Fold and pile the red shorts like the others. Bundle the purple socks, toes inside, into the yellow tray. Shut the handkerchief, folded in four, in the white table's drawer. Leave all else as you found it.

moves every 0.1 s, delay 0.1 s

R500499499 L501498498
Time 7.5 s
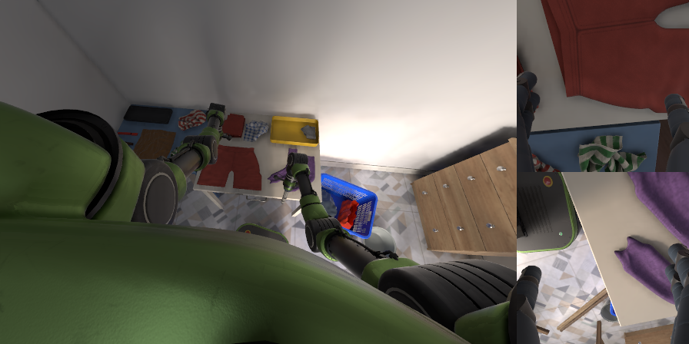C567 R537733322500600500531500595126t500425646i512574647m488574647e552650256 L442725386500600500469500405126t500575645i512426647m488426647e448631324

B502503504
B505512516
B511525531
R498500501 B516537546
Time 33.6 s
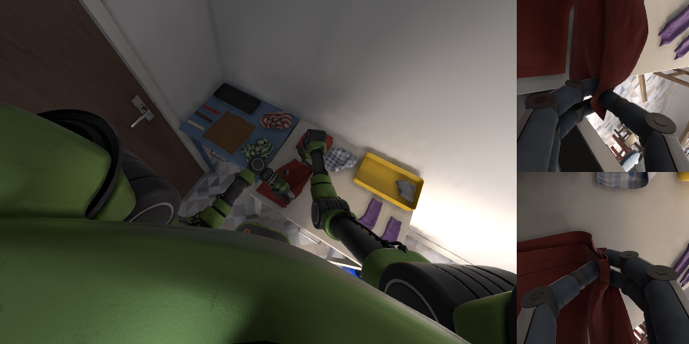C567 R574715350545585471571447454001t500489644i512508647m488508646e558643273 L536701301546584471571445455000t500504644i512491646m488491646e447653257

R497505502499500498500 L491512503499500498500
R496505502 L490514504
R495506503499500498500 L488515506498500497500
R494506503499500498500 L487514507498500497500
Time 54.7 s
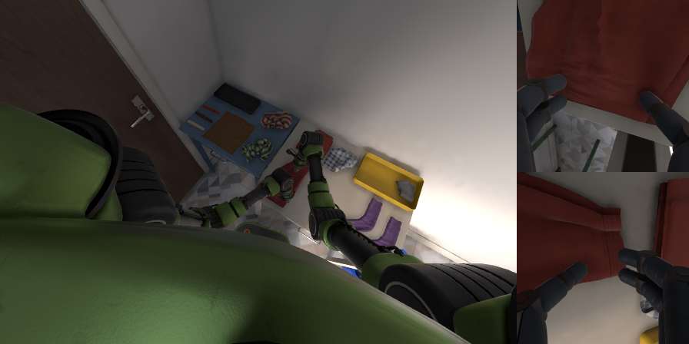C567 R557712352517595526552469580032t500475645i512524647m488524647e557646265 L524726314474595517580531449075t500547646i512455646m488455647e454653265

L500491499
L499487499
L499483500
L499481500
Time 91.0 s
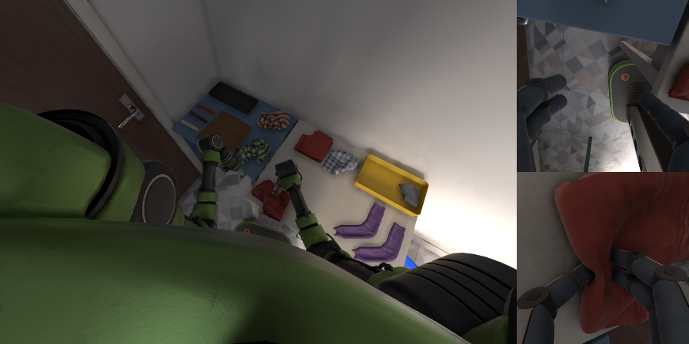C567 R528719317479592467451461422011t500486646i512514647m488513647e557653240 L471702335498600501588502453075t500547646i512455646m488455647e454654257

Rt500499500i500493499m500493499
Ri500493499m500497499
Ri500493499
Ri500497499m500496499
Rt500511495i500489495m500487495
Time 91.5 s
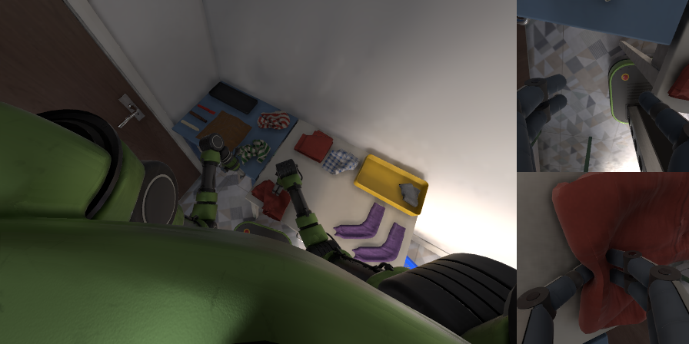C567 R528719317478592466451460423010t500485645i512511648m488512648e557653240 L471702335498600501588502453075t500547646i512455646m488455647e454654257

Rt500522489i500480490m500479490
Rt500530482i500473485m500473485
Ri500475486m500474486
Rt500527485
Ri500475487
hold
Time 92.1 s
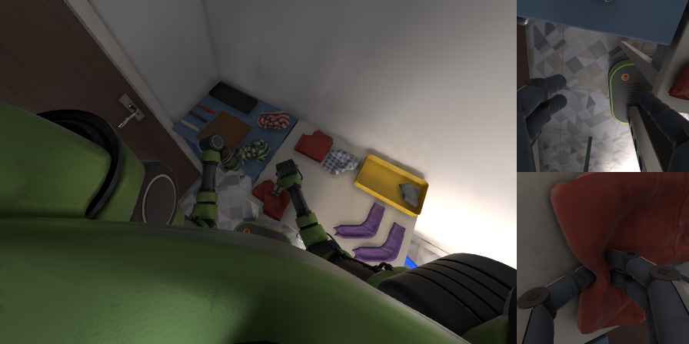C567 R528720317478591466451459423004t500488643i512509647m488509647e557653240 L471702335498600501588502453075t500547646i512455646m488455647e454654257

R500497499
R500493499
R500486499501500499500
R500480499
R499474500502500499500
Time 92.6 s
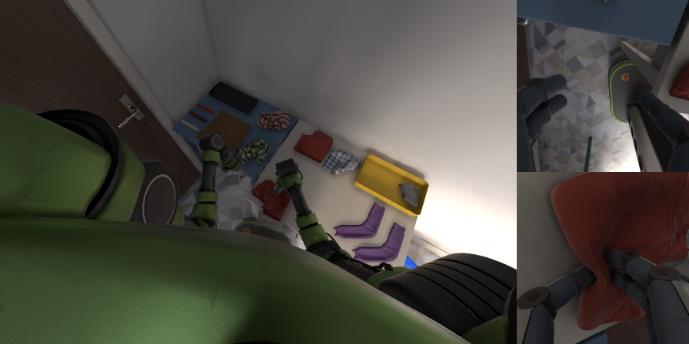C567 R527717317478592466451460423004t500488643i512509647m488509647e557653240 L471702335498600501588502453075t500547646i512455646m488455647e454654257

R499470500502500498500
R499467501503501498500
R499466502503503497500
R499467504504505497500
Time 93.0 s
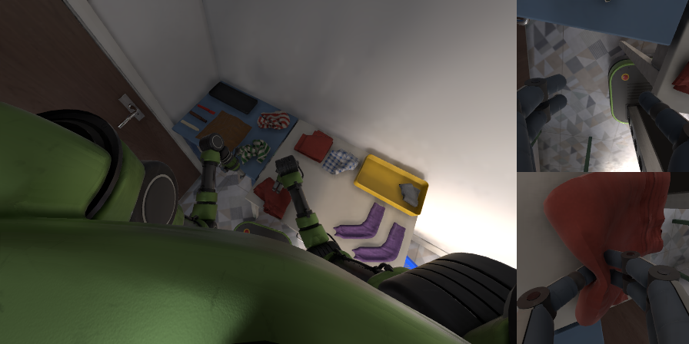C567 R527708317480593469449463422004t500488643i512509647m488509647e557653239 L471702335498600501588502453075t500547646i512455646m488455647e454654257

R499468505504506497500
R500469507505507496500
R500471507505507496500
R500473508505508496500
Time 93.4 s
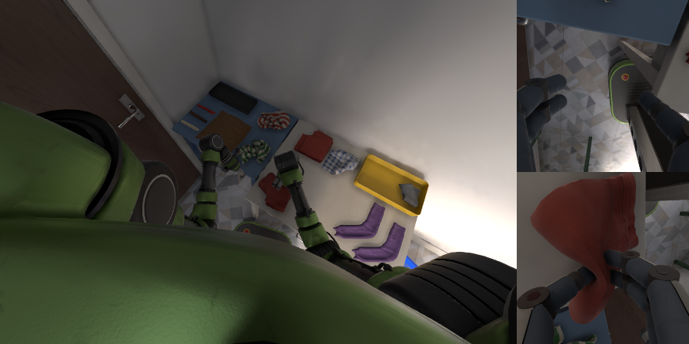C567 R527698319481595475443469424004t500488643i512508647m488509647e556653240 L471702335498600501588502453075t500547646i512455646m488455647e454654257

R501475509505508496500
R501477510504509497500
R502479511504509497500m500475487
R503480511504510498500
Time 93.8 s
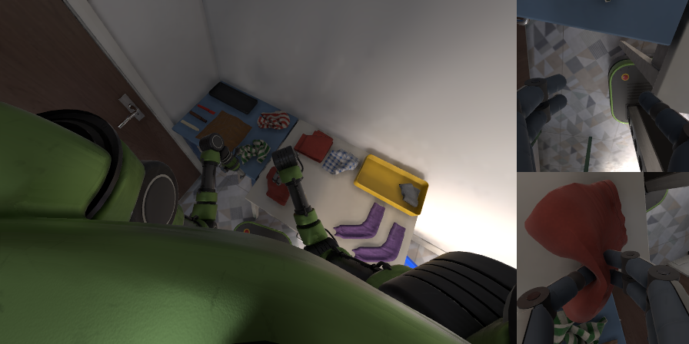C567 R527690323483597481435475428003t500488643i512508646m488509647e555653242 L471702335498600501588502453075t500547646i512455646m488455647e454654257

R503481511505511499500
R504482513505512499500
R505483514505513499500
R506484515504513499500
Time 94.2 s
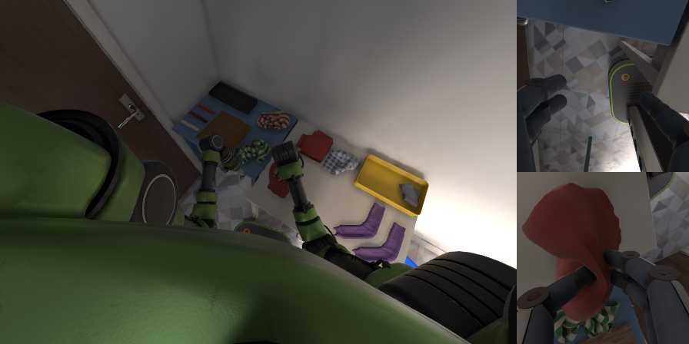C567 R528685327483598488427479435003t500488643i512508646m488509647e554653245 L471702335498600501588502453075t500547646i512455646m488455647e454654257

R507486516504512499500
R507487516504512499500
R507489516504511499500
R506491514504510499500
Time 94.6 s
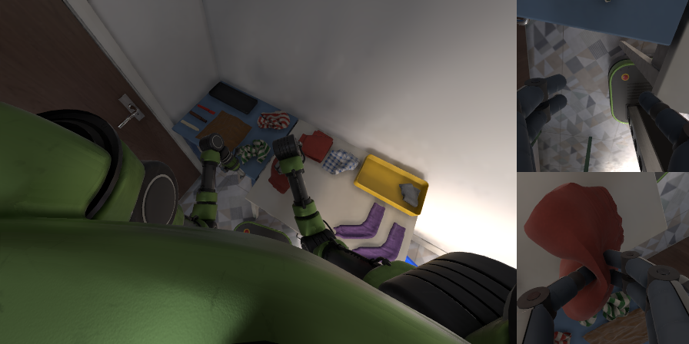C567 R530681332482598495418482445003t500488643i512508646m488509647e553652248 L471702335498600501588502453075t500547646i512455646m488455647e454654257

R506493513503508499500
R505495510503506500500
R504496507502505500500
R503497504
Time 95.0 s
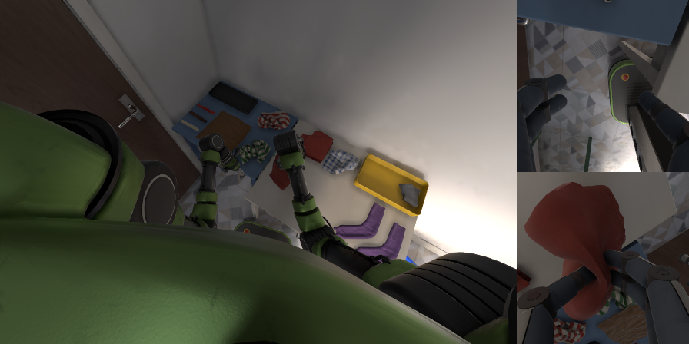C567 R532679336483599499414485451003t500489643i512508646m488509647e552651252 L471702335498600501588502453075t500547646i512455646m488455647e454654257

hold
hold
R500499499
hold
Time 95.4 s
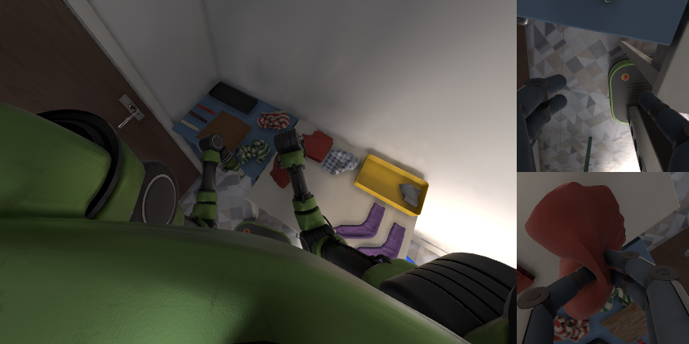C567 R532678338483598501413485454003t500489643i512508646m488509647e552651252 L471702335498600501588502453075t500547646i512455646m488455647e454654257

hold
hold
hold
hold
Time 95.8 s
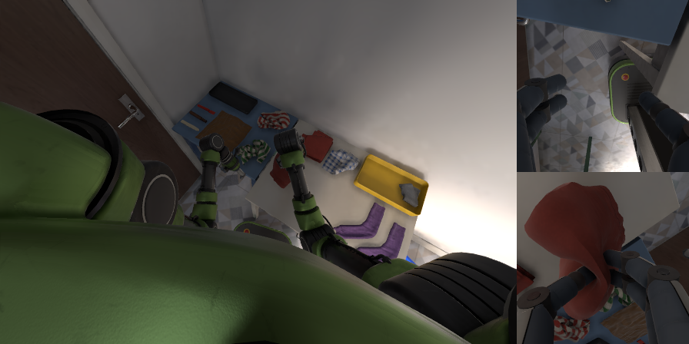C567 R532678338483599501413485453003t500489643i512508647m488509647e552651252 L471702335498600501588502453075t500547646i512455646m488455647e454654257

hold
hold
hold
hold
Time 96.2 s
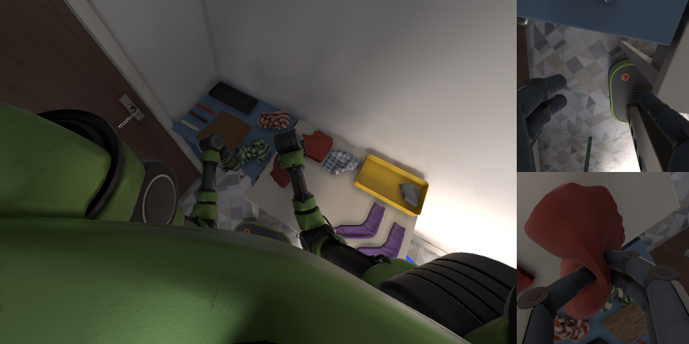C567 R532678338483599501413485453003t500489643i512508647m488509647e552651252 L471702335498600501588502453075t500547646i512455646m488455647e454654257

hold
hold
hold
hold
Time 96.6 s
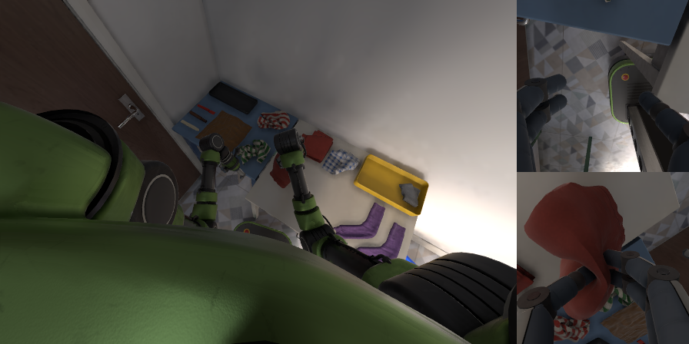C567 R532678338483599501413485453003t500489643i512508647m488509647e552651252 L471702335498600501588502453075t500547646i512455646m488455647e454654257

hold
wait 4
R501499501500502500500
R502499504501503501500
R504498508501505501500
